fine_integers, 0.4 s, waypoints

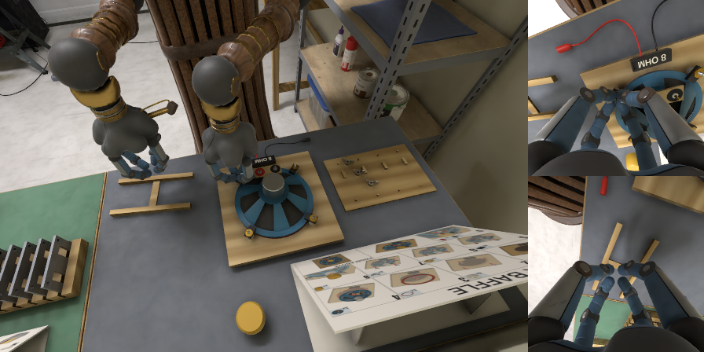R 382 -313 103, 0 0 -100, 76 -64 0, 17, tips 0 -18 179, 18 0 179, 0 18 178, -18 0 179. L 470 -112 66, 0 0 -100, -30 95 0, 9, tips 0 14 179, 13 0 178, 0 -15 178, -15 1 178. Base. Camera 860 -174 621, -53 18 -83, 39 92 -4
38173,-31325,10279,28480,13243,32,1656,0,-1815,17891,1827,2,17859,-19,1801,17840,-1760,9,17852,46992,-11217,6554,4766,-31029,-12,886,0,1353,17870,1319,13,17784,-13,-1493,17833,-1465,57,17805,0,0,0

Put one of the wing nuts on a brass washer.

38192,-31253,10293,28438,13280,-65,1661,0,-1791,17889,1845,6,17854,-29,1839,17859,-1799,20,17871,47003,-11179,6434,-6130,-30800,-34,0,0,937,17671,952,-167,17610,281,-1213,17702,-950,345,17520,5,5,2
